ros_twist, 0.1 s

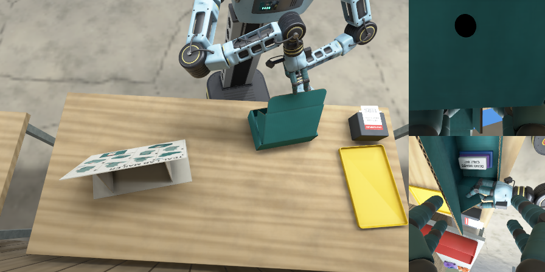R 402 5 1077, 29 31 -90, -96 9 -28, 83, tips 19 -49 131, 19 50 131, -19 50 131, -19 -50 131. L 481 117 904, 99 10 -5, -11 99 -6, 0, tips 18 9 130, 19 -4 129, -19 -7 130, -19 6 130. Base. Camera 815 -408 1857, -32 6 -95, 18 98 0

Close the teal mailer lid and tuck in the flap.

right_twist: {linear: {x: 0.209, y: 0.032, z: 0.034}, angular: {x: -0.68, y: 0.62, z: -0.04}}
right_gripper: {position: 0.084}
right_thumb: {thumb_x: 0.000, thumb_y: 0.000, thumb_z: 0.000}
right_index: {index_x: 0.000, index_y: 0.000, index_z: 0.000}
right_middle: {middle_x: 0.000, middle_y: 0.000, middle_z: 0.000}
right_ring: {ring_x: 0.000, ring_y: 0.000, ring_z: 0.000}
left_twist: {linear: {x: 0.003, y: 0.004, z: -0.002}, angular: {x: 0.00, y: 0.00, z: 0.00}}
left_gripper: {position: 0.000}
left_thumb: {thumb_x: 0.000, thumb_y: 0.000, thumb_z: 0.000}
left_index: {index_x: 0.000, index_y: 0.000, index_z: 0.000}
left_middle: {middle_x: 0.000, middle_y: 0.000, middle_z: 0.000}
left_ring: {ring_x: 0.000, ring_y: 0.000, ring_z: 0.000}
cmd_vel: {linear: {x: 0.000, y: 0.000}, angular: {z: 0.00}}
